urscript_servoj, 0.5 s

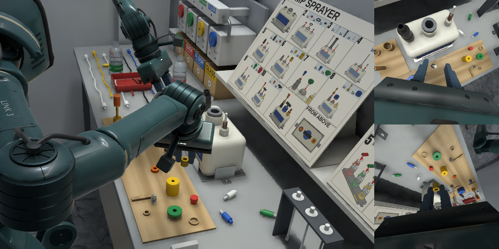R joints 73 83 -78 123 -82 60 -25, 399 -266 188, 24 43 -87, -88 48 0, 16. L joints 104 27 -112 115 68 -53 -120, 459 11 182, 40 -29 -87, -61 -80 -1, 40. Torso joints 408. Base. Camera 119 -933 689, 33 80 -50, 94 -35 7
servoj([1.2710, 1.4459, -1.3537, 2.1474, -1.4382, 1.0430, -0.4374]) # right
rq_move(218) # right
servoj([1.8148, 0.4687, -1.9537, 2.0002, 1.1834, -0.9319, -2.0921]) # left
rq_move(161) # left
set_torso([0.408])
set_base([0.000, 0.000, 0.0000])

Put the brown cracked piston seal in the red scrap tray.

servoj([1.2712, 1.4446, -1.3533, 2.1439, -1.4324, 1.0457, -0.4496]) # right
rq_move(228) # right
servoj([1.6470, 0.4284, -2.0274, 1.9379, 0.9552, -0.8731, -1.9976]) # left
set_base([0.000, 0.000, -0.0001])
